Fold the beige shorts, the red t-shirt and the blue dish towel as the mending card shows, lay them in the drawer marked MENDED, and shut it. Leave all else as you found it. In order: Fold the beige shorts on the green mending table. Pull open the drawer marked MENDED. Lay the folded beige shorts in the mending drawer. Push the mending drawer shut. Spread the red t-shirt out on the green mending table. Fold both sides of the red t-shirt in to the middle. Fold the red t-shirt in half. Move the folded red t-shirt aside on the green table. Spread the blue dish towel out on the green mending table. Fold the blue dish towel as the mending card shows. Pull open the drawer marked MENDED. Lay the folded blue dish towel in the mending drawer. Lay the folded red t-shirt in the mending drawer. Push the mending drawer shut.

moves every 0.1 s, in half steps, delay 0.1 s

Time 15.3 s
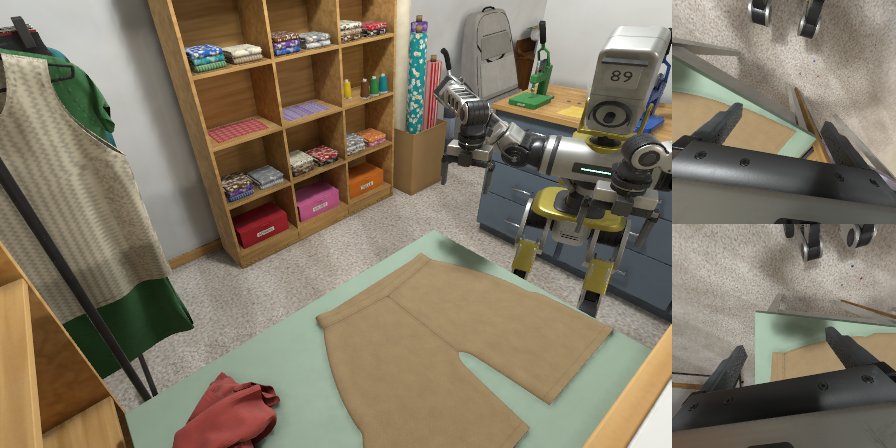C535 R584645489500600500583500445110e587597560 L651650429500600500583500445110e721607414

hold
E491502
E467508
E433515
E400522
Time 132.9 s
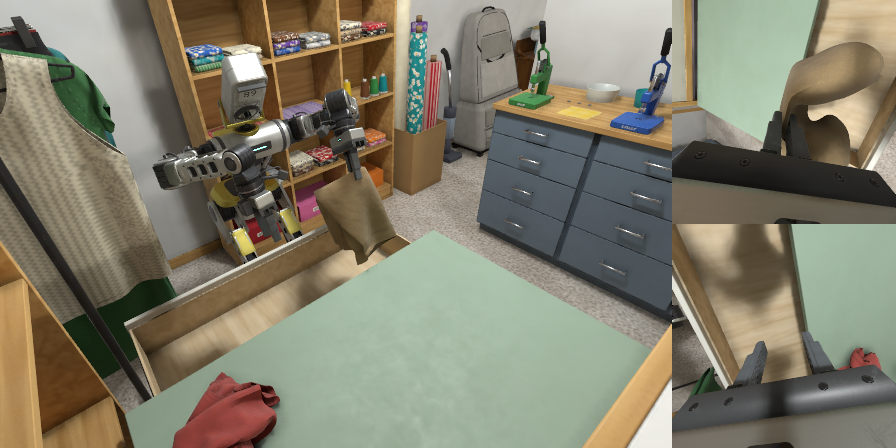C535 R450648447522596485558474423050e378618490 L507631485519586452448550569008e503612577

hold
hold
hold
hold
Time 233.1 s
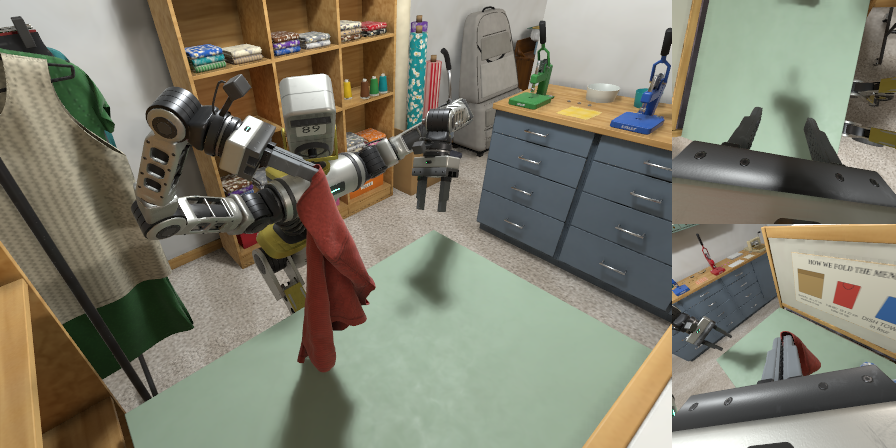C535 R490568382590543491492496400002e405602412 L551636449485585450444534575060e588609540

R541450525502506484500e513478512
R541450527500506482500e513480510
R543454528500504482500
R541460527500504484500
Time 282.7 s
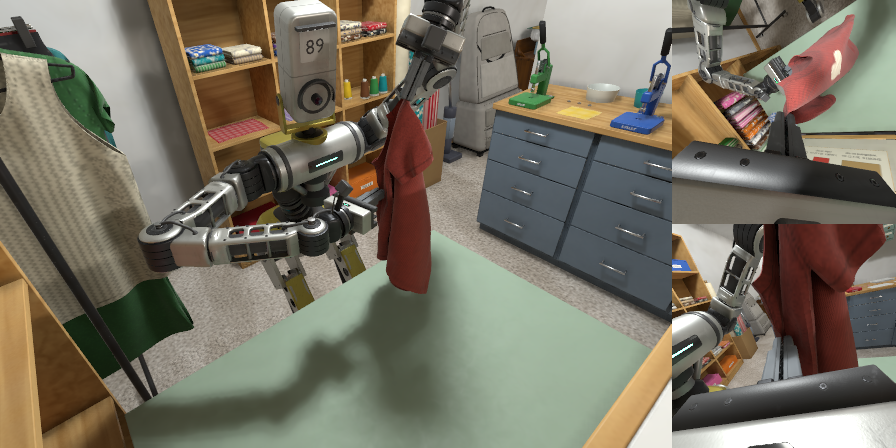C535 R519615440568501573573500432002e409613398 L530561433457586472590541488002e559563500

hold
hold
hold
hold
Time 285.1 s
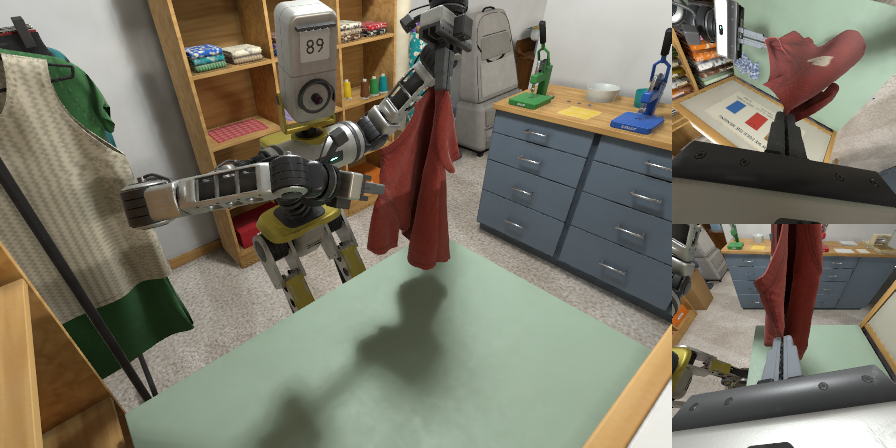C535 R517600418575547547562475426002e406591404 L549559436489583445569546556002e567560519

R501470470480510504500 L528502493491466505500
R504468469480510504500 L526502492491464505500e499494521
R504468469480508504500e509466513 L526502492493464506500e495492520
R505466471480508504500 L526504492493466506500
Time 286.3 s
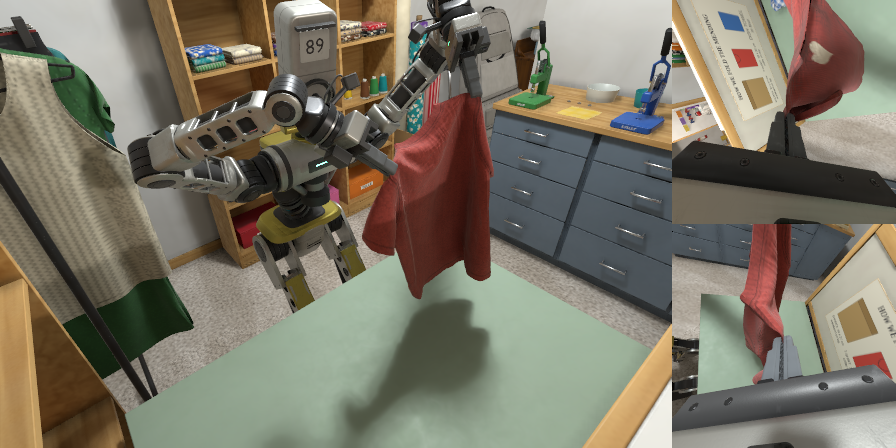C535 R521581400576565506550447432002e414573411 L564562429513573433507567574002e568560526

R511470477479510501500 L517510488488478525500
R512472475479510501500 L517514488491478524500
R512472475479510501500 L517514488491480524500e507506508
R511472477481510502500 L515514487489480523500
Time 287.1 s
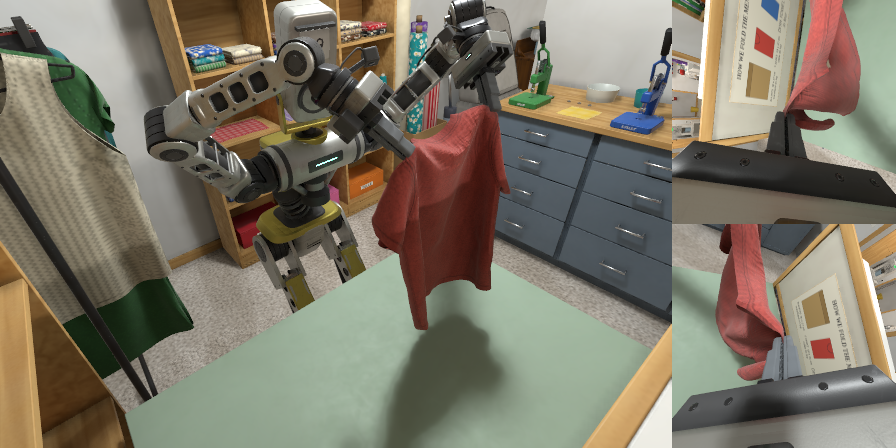C535 R526569391573564476543430443002e422563418 L571568424510566426460571558002e573564529

R503494495496502500500e505496503 L502502496497496505500
hold
hold
hold
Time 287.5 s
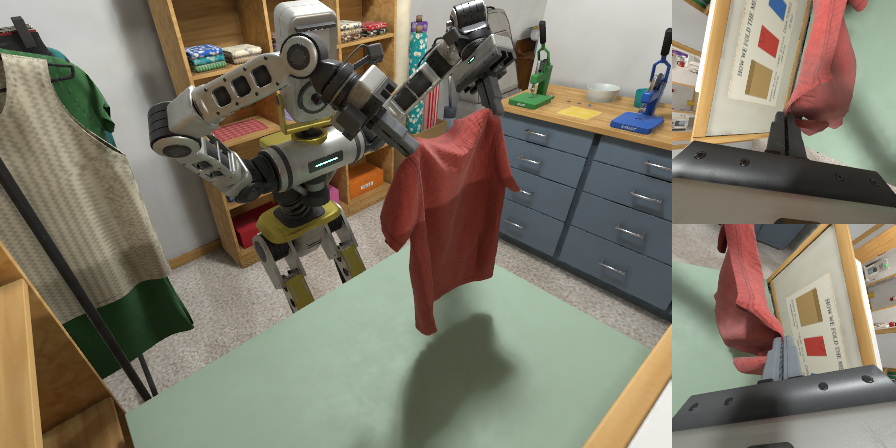C535 R526568390572564474543429444002e422563418 L571569423510565425457571556002e573564529

hold
hold
hold
hold
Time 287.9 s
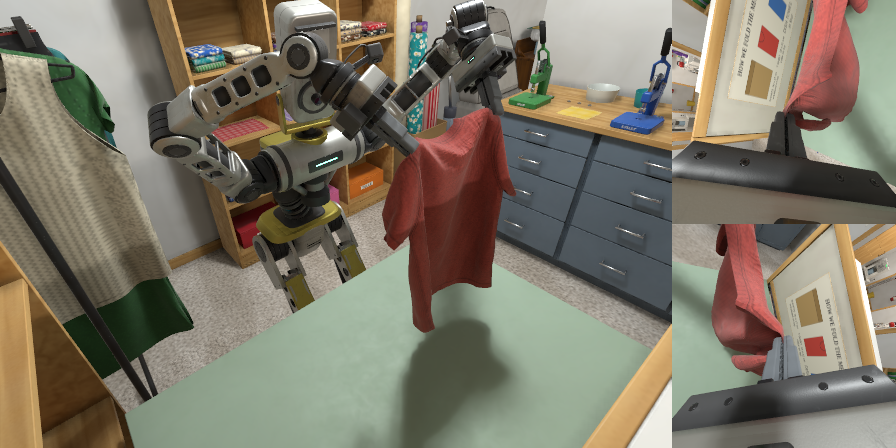C535 R526568390572564474543429444002e422563418 L571569423510566425457571556002e573564529

hold
hold
hold
hold
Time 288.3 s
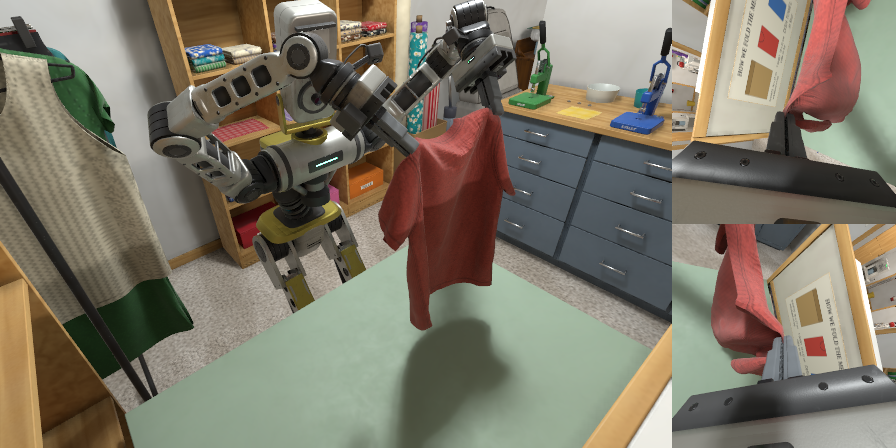C535 R526568390572564474543429444002e422563418 L571569423510566425457571556002e573564529

hold
hold
hold
hold
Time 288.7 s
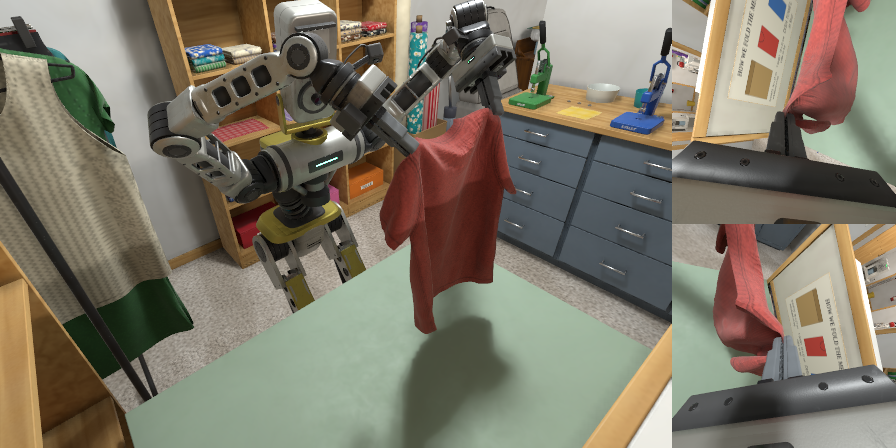C535 R526568390572564474543429444002e422563418 L571569423510566425457571556002e573564529

hold
hold
hold
hold
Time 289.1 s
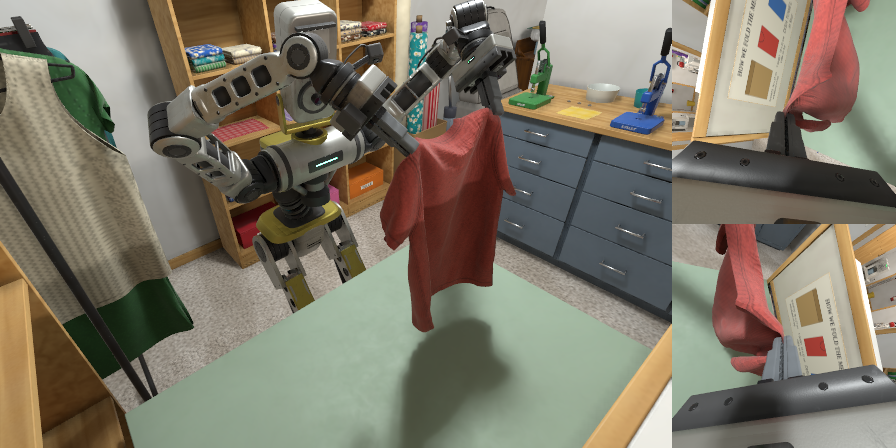C535 R526568390572564474543429444002e422563418 L571569423510566425457571556002e573564529

hold
hold
hold
hold
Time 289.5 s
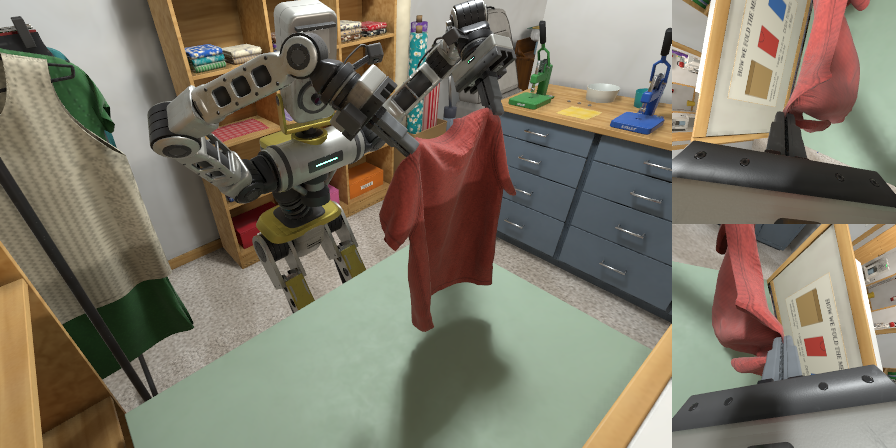C535 R526568390572564474543429444002e422563418 L571569423510566425457571556002e573564529

hold
hold
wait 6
R521502470496500498500 L524500474496500498500
R542502440494500495500 L546502444493500497500
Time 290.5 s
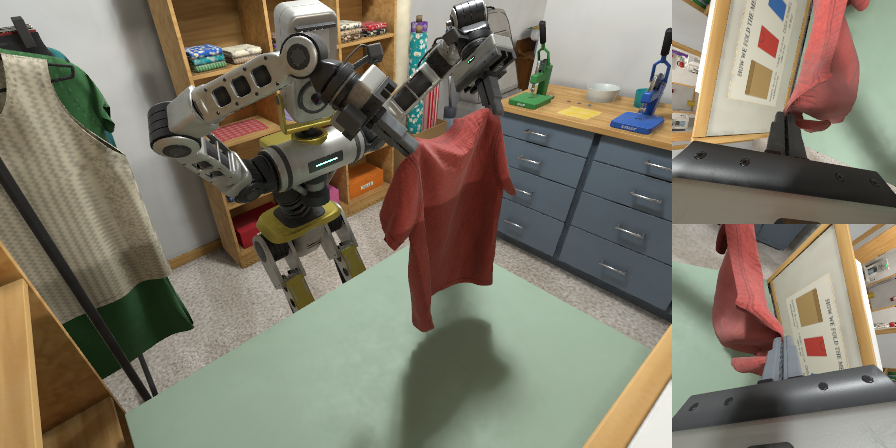C535 R528568388573563474542428445002e424563418 L572568422510565424458572556002e573564528

R553508426494500495500 L558506430493500497500
R547506429492502494500 L553506434492500494500
R543504438492502494500 L547504443490500493500
R541506442492500494500 L546508444492500494500
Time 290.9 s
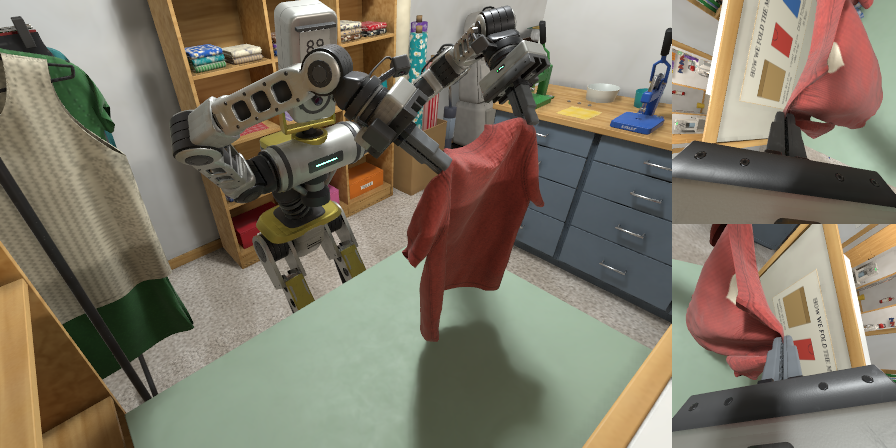C535 R537569375575560471540425448002e433566414 L582570409512561422460575553002e574567519

R540512444492500494500e545514490 L545510446492500494500
R536514446492500494500 L541512451491500496500
R531514453492502494500 L538512458491500496500
R529516456492502494500 L535514459492500494500
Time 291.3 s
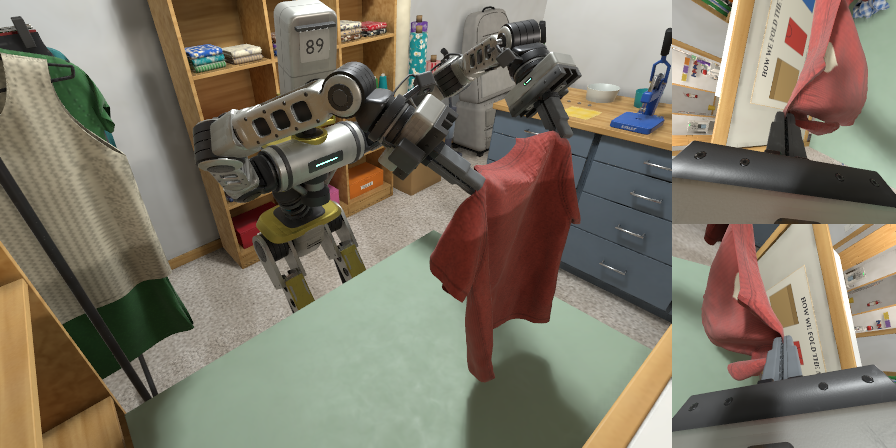C535 R545572363577555468537421452002e443569412 L592572398513556418463579548002e574571509

R529516458492500494500 L531514462492502494500
R524516463492500494500 L527516466492502494500
R521518470492500494500 L524518472491500496500
R519518474492502494500 L520518476493500497500
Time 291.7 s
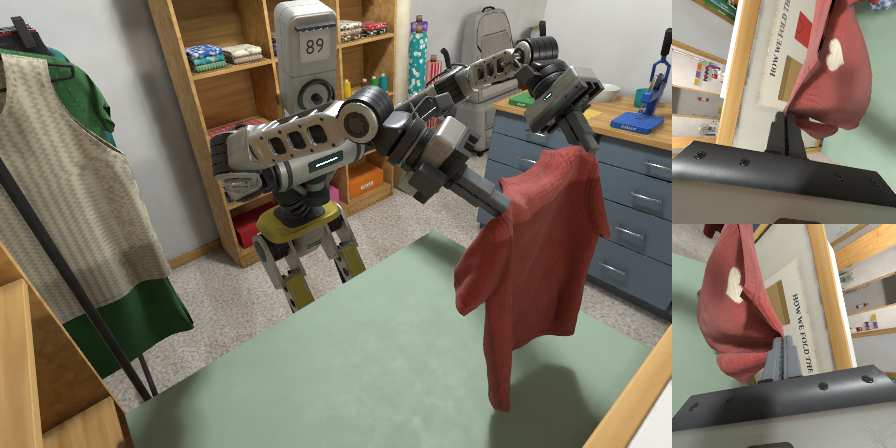C535 R551575355579550465533417456002e450574410 L598576391515551415467583544002e574576502

R515520478494502495500 L517518479493500497500
R510522483494500495500 L512522484492500494500
R506522487492500494500 L510522489492500494500
R503522493494500495500 L507522494494502495500e511506514
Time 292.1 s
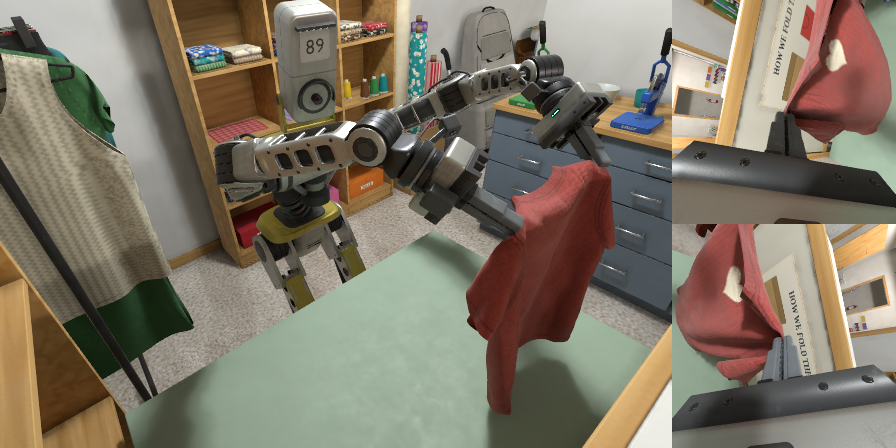C535 R554580350581545462530413460002e451577408 L602580386516545412470587539002e575580500

R503526499496500498500 L503526499495502497500
R500532500498500499500 L499530502
R499538502 L499536502
R496542503 L496540503
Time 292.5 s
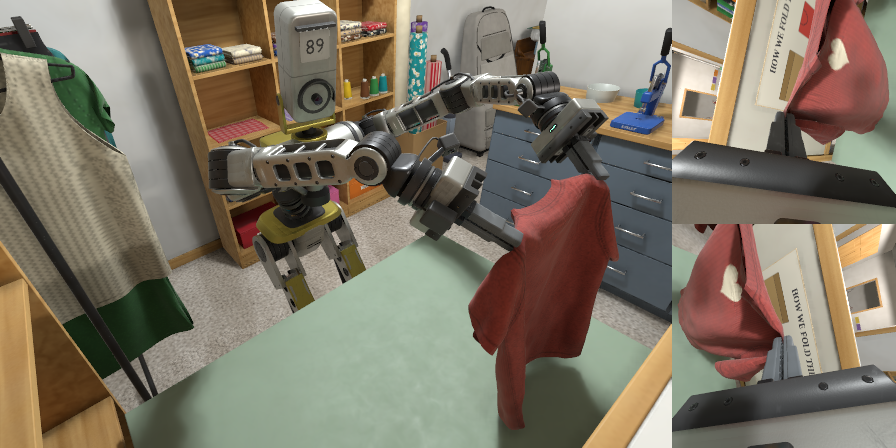C535 R554587350581543460528412463002e448580405 L602587386516542411472589537002e579582504

R496544505 L496546505
R495546506 L497548507502500501500
R490550513505500504500e483496499 L492550512505500503500
R483552521508500506500 L483552521508500506500
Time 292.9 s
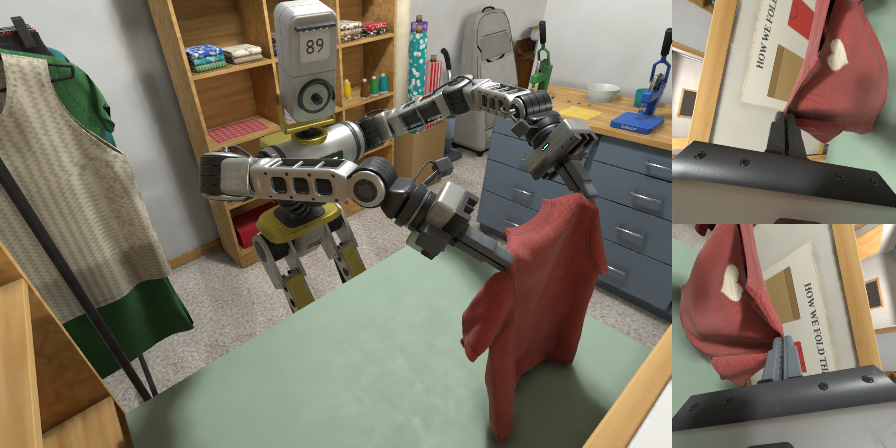C535 R553597351581544461529412462002e443580404 L601597388516544412471588538002e581583507

R475552535510500507500 L473554534508500506500
R466554544508500506500 L467556546508500506500
R459558554510500507500e451492501 L459558554510500507500
R457560559509500509500e447508495 L457558557510500507500
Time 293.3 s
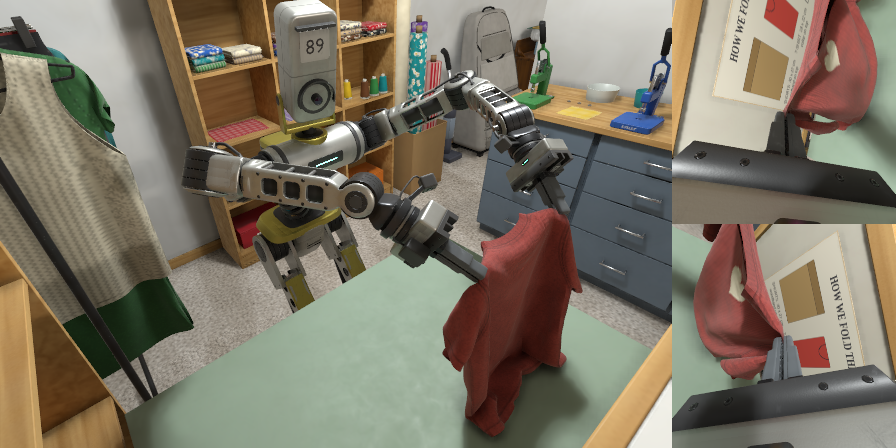C535 R547607359579549463532416457002e438578405 L595608395514549414467584543002e583582513

R457560557509500509500e450520489 L456558556509500509500e502484543
R459556554510500507500e455518492 L459558554511500510500e508496539
R463556551510500507500e462514495 L461556550510500507500e515512534
R464556547508500506500e466520493 L464558547508500506500
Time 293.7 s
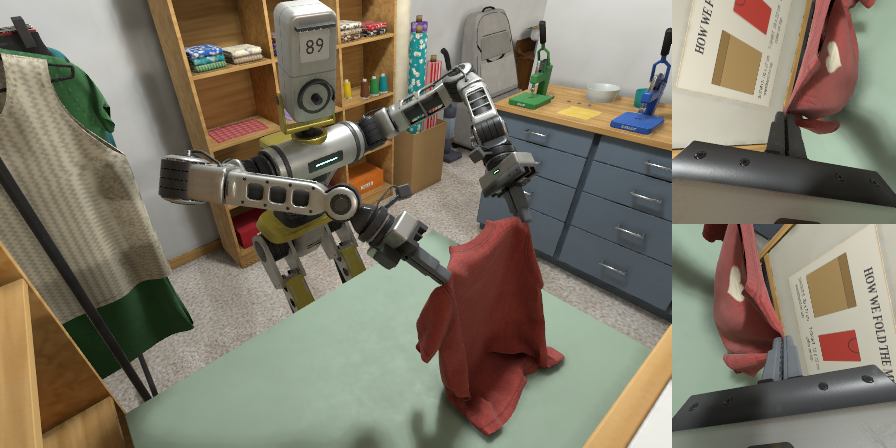C535 R538620371576556467537421451002e427581403 L586620407511556418462579549002e585580523

R466556544508500506500e468522494 L465556545508500506500
R466554544508500506500e471520495 L466554544508500506500e517526526
R467554546508498506500e473528492 L466554544508500506500e518532524
R468554545508498506500e473530492 L468554545508500506500
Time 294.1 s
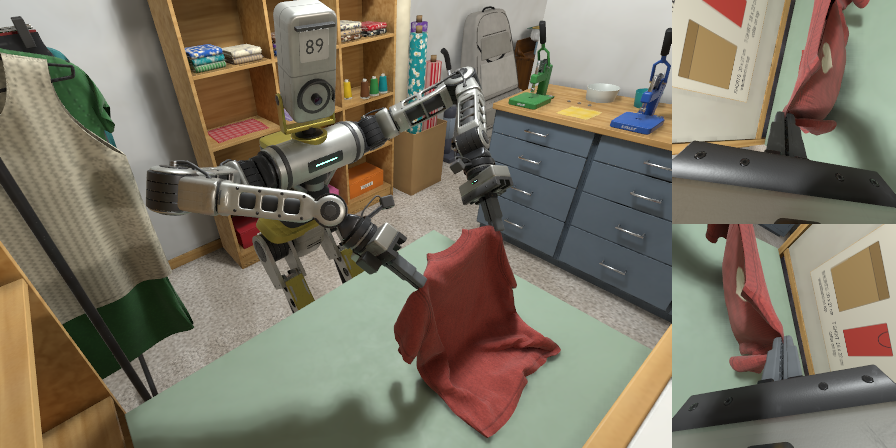C535 R531631380574561470540425447002e420585402 L579632417509561421459575553002e588584529

R467552542508500506500e478524496 L467550542508500506500
R467548542508500506500 L467550542508500506500
R470548541508500506500 L470550541508500506500
R470548539506500505500 L470546539508500506500
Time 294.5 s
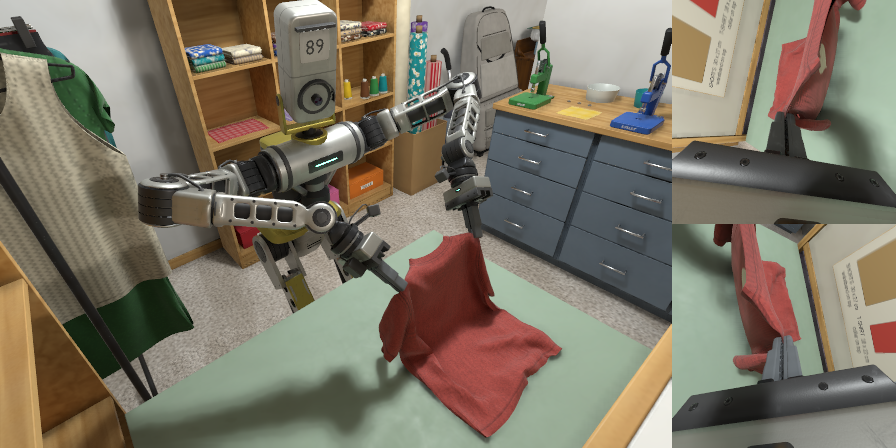C535 R524642390571565474543430443002e415590401 L572642426506565425456570557002e590588533

R470546539506500505500 L469546538508502506500
R470544539506500505500 L469544538506502505500e513534515
R473542538508500506500 L471544537506500505500
R474544536508500506500 L474542536506500505500
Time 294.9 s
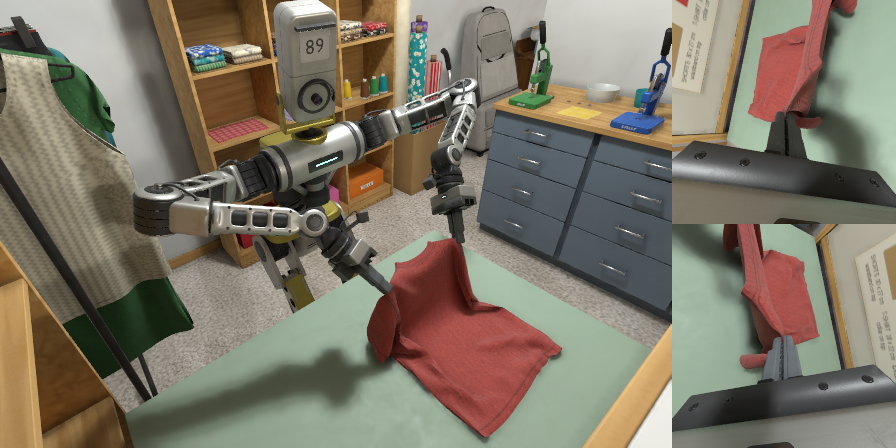C535 R517652398569569477546435440002e411594401 L565652434503569428454565560002e592594536

R472542535506500505500e488532497 L472540535506500505500
R476536533506500505500e486532496 L474538532507500503500
R484522519e492518498 L484524519505500503500
L495508506
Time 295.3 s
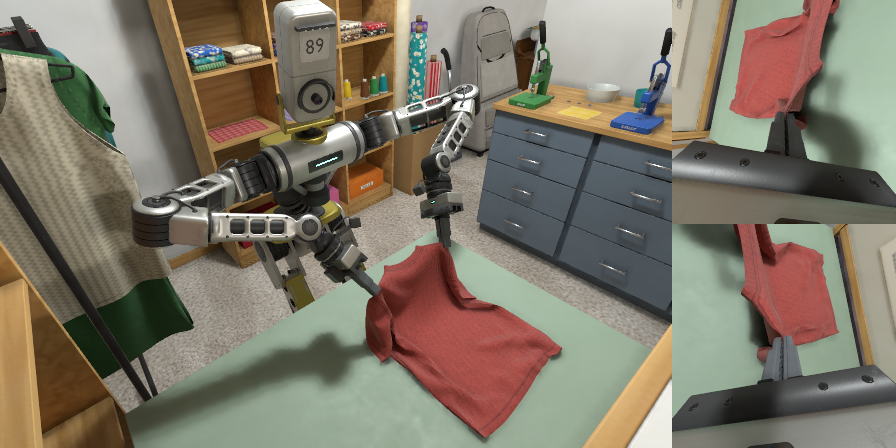C535 R512660405566573481548440436002e408600400 L560660441501573431452561563002e593598539

hold
R500500500
hold
L500500500 E504510
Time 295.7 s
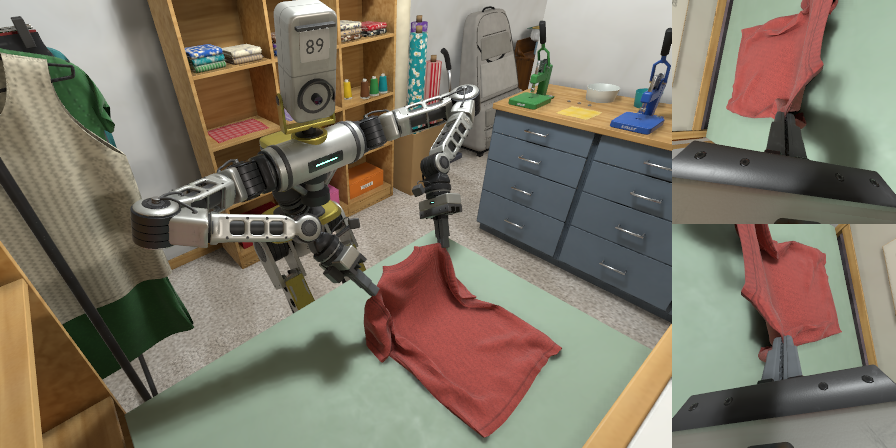C535 R512660405566573481548440436002e408601400 L560660441501573432452560563002e593599539

E513536
E525569
E535597
E539607
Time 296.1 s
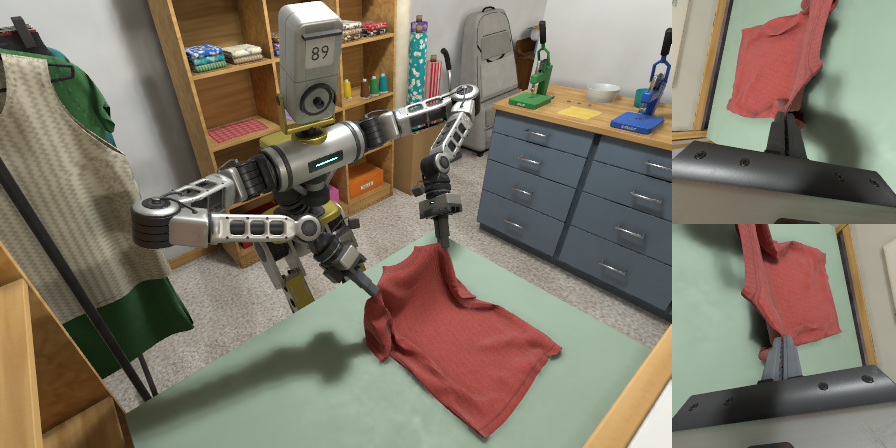C535 R512660405566573481548440436002e408601400 L560660441501573431452560563002e593599539

E535596
E524565
hold
hold
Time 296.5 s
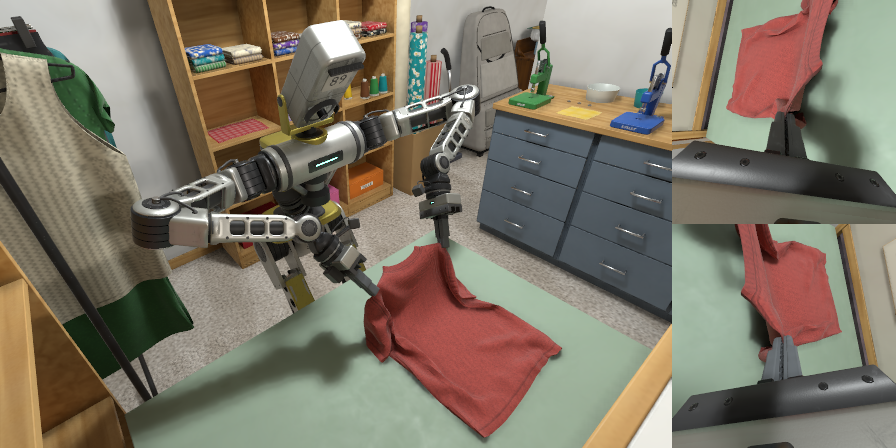C535 R512660405566573481548440436002e408601400 L560660441501573432452560563002e593599539

hold
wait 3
B499500500
B492500500
B478500500
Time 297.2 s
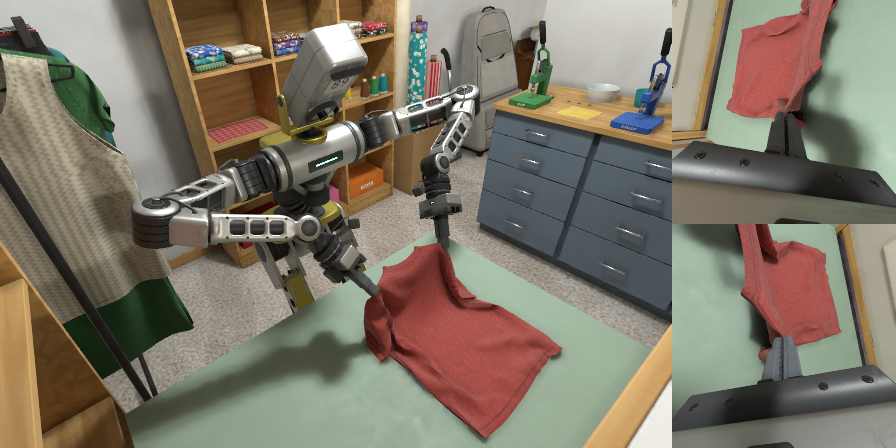C535 R512660405566573481548440436002e408601400 L560660441501573432452560563002e593599539

B463500500
B453500500
B452500500
B460500500
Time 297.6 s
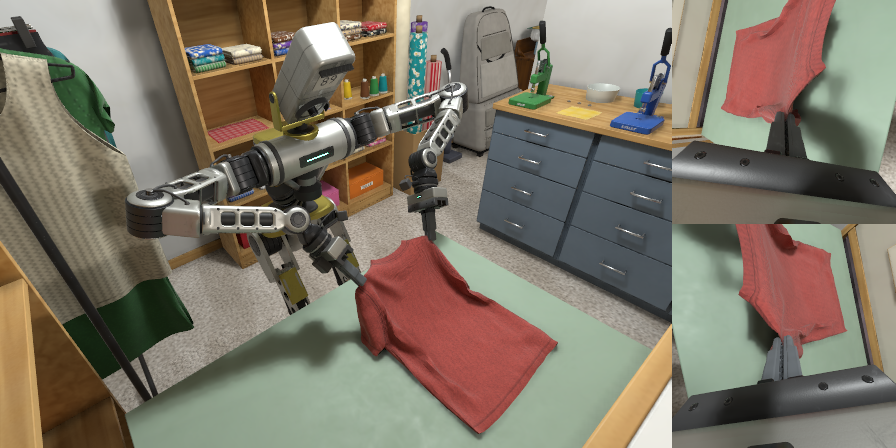C535 R504660416566573481548440436002e400600411 L551660452501573432452560564002e585599549

B475500500
hold
hold
hold
